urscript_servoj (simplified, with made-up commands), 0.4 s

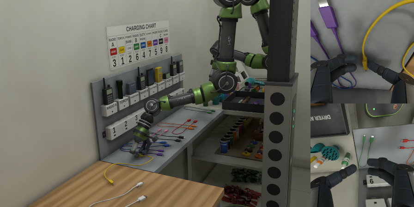R joints 9 -26 133 -37 -87 -99, 336 -322 200, 23 1 -97, 0 100 1, 21, tips 0 -20 130, 12 18 131, -12 18 131. L joints 30 -3 82 -32 -51 -107, 432 454 8, 20 -5 -98, 10 99 -3, 21, tips 0 19 130, 12 -18 131, -12 -19 131. Torso joints 816. Base. Camera -336 1610 646, 48 -83 -27, -87 -48 -6
right: servoj([0.1577, -0.4620, 2.3250, -0.6474, -1.5211, -1.7266])
right: rq_move(212)
right: set_thumb([0.000, -0.020, 0.130])
right: set_index([0.012, 0.018, 0.131])
right: set_middle([-0.012, 0.018, 0.131])
left: servoj([0.5270, -0.0554, 1.4321, -0.5586, -0.8892, -1.8662])
left: rq_move(213)
left: set_thumb([0.000, 0.019, 0.130])
left: set_index([0.012, -0.018, 0.131])
left: set_middle([-0.012, -0.019, 0.131])
set_torso([0.816])
set_base([0.000, 0.000, 0.0000])

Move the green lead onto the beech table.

right: set_thumb([0.000, -0.021, 0.130])
right: set_index([0.012, 0.019, 0.131])
right: set_middle([-0.012, 0.019, 0.131])
left: servoj([0.5249, -0.0707, 1.4956, -0.5389, -0.9323, -1.8959])
left: rq_move(214)
set_base([0.000, 0.000, 0.0001])
